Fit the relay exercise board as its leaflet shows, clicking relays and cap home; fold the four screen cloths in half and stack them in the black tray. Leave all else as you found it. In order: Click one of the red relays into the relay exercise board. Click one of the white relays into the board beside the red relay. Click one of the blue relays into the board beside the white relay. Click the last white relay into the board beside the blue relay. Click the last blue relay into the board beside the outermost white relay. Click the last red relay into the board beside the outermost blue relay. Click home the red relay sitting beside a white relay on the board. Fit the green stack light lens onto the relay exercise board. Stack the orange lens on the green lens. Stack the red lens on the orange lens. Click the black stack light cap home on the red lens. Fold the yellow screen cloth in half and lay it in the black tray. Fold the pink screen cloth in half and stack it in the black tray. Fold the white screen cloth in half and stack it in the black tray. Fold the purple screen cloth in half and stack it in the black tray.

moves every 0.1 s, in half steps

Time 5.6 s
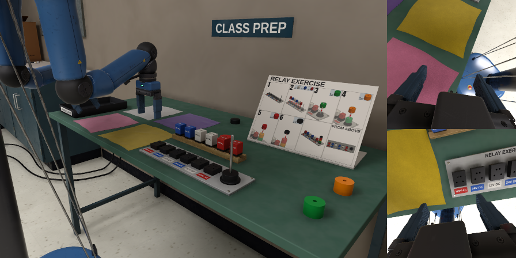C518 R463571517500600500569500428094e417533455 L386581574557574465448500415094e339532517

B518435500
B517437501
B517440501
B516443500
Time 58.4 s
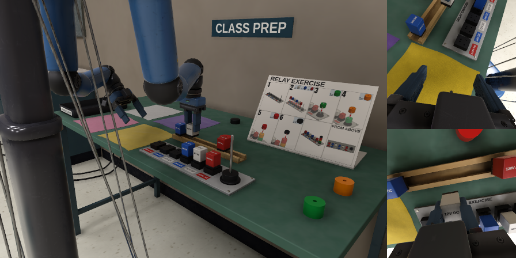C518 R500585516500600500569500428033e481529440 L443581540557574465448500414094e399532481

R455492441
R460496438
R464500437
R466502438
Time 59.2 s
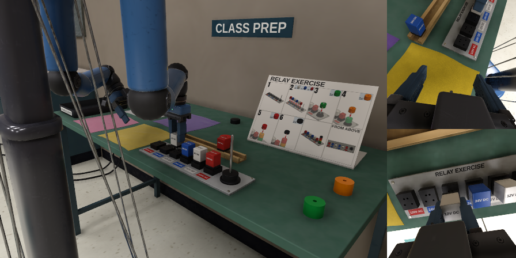C518 R487588496500600500569500428033e475533417 L443581540557574465448500414094e399532481

hold
hold
hold
R500502500
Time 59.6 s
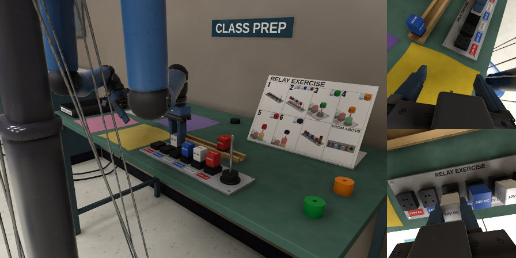C518 R487588496500600500569500428033e475533417 L443581540557574465448500414094e399532481

R502508500
R502510500
R500508500
R500508500
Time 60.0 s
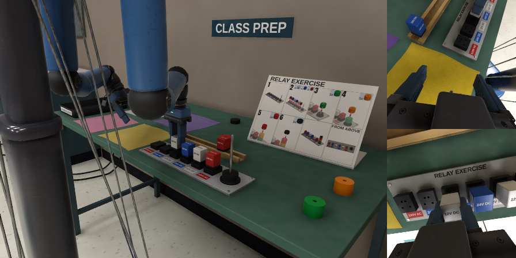C518 R487590496500600500569500428033e475533417 L443581540557574465448500414094e399532481

R500508500
R500508500
R500510500
hold
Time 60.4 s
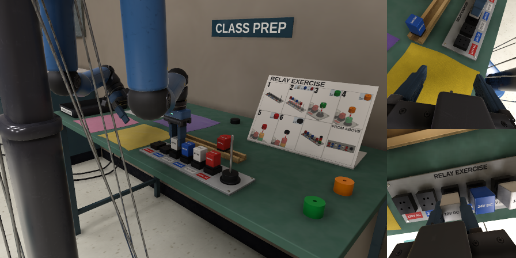C518 R487592496500600500569500428033e475533417 L443581540557574465448500414094e399532481

hold
hold
R500510500
R500516500
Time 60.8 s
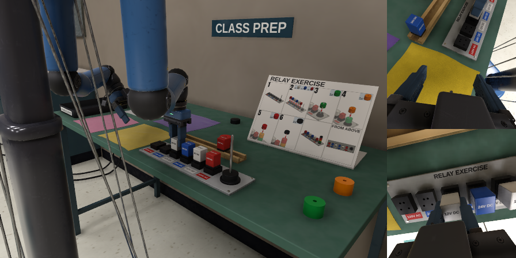C518 R487592496500600500569500428033e475533417 L443581540557574465448500414094e399532481

R500520500
R500522500
R500520500
R500522500
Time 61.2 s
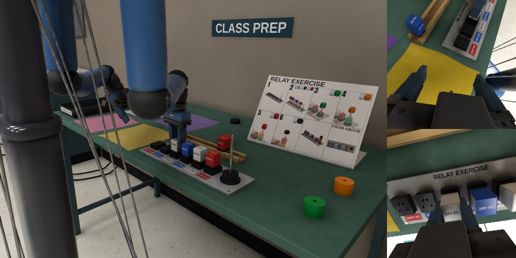C518 R487593496500600500569500428033e476533418 L443581540557574466448500414094e399532481

hold
hold
hold
R500518498
R500512498
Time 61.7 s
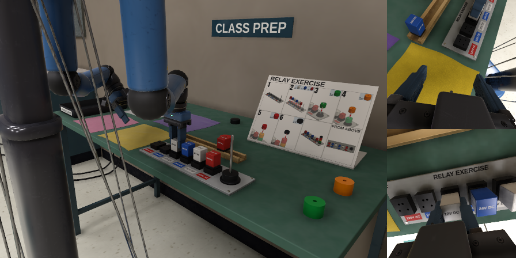C518 R487593496500600500569500428033e476533418 L443581540557574466448500414094e399532481

R500506498
R500502500
R500498500
R500496500
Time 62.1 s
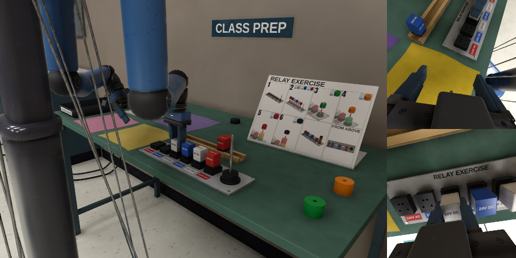C518 R487593496500600500569500428033e475533417 L443581540557574465448500414094e399532481

hold
hold
R500498500
R500500500500500500513
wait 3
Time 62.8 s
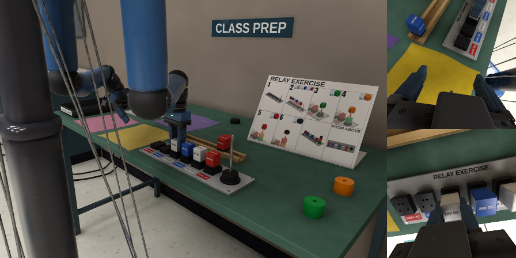C518 R487593496500600500569500428033e475533417 L443581540557574465448500414094e399532481

hold
hold
hold
hold
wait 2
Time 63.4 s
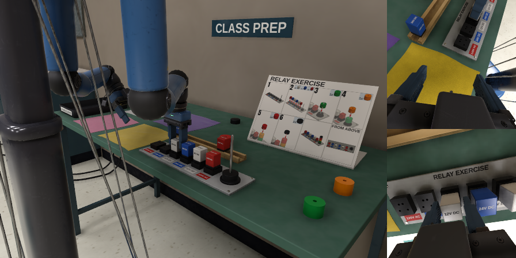C518 R487593496500600500569500428046e475533417 L443581540557574465448500414094e399532481

R500484500
R500468500
R500454502
R498448508
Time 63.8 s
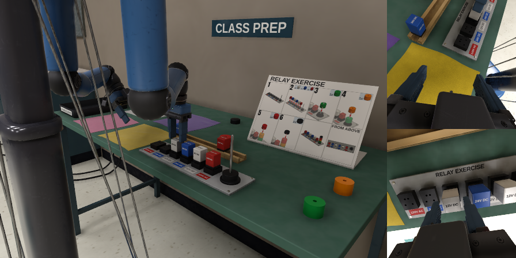C518 R487585496500600500569500428046e475533417 L443581540557574465448500414094e399532481

R500460529
R502480547
R501494562
R500500567
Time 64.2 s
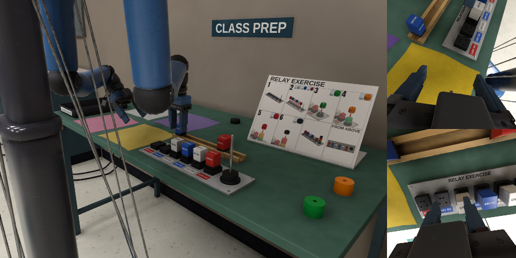C518 R488581507500600500569500428046e477532427 L443581540557574465448500414094e399532481

R502500568
R502500568
R502500568
R500500567
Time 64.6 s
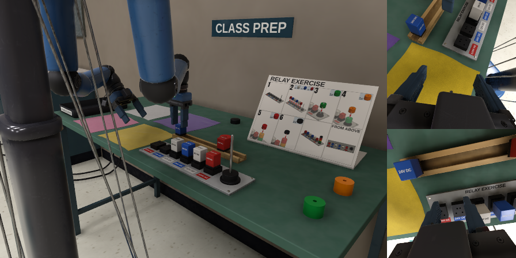C518 R488582522500600499569500428046e478529442 L443581540557574465448500414094e399532481

R500500567
R502500568
R502500568
R502502566
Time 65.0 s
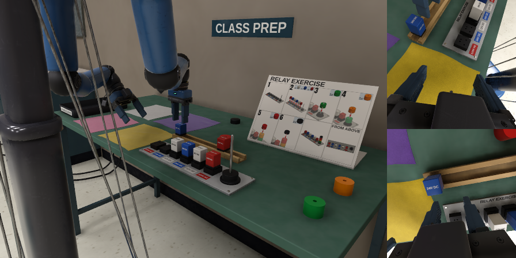C518 R488582538500600499569500428046e480522457 L443581540557574465448500414094e399532481

R501506562
R501514553
R501534533
R501552513
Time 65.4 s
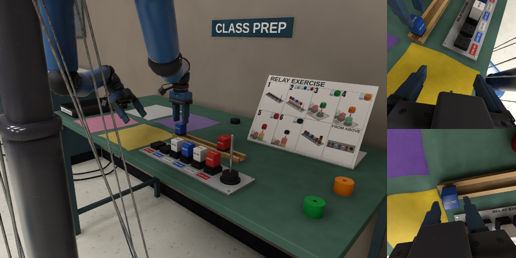C518 R489588547500600499569499428046e481515469 L443581540557574465448500414094e399532481

R500550502
R500536500
R500518498
hold
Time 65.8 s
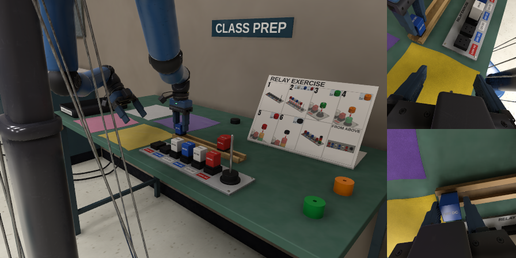C518 R489595547500600500569500428046e481513471 L443581540557574465448500414094e399532481

R500500500
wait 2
R500498500500500500460
R500498500500500500460
R500500500500500500460
hold
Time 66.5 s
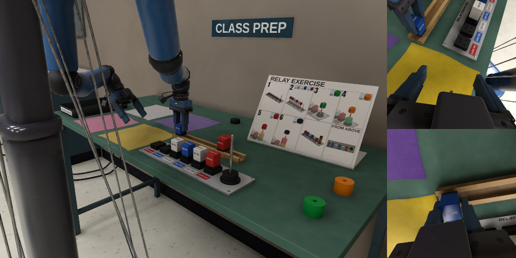C518 R489595547500600500569500428034e481513471 L443581540557574465448500414094e399532481

R500500498500500500462
R500500498
hold
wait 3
R500484500
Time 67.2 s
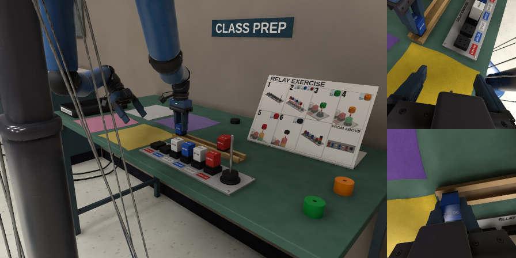C518 R489595547500600500569500428033e481513471 L443581540557574465448500414094e399532481

R496468497
R484462487
R471464473
R460474459
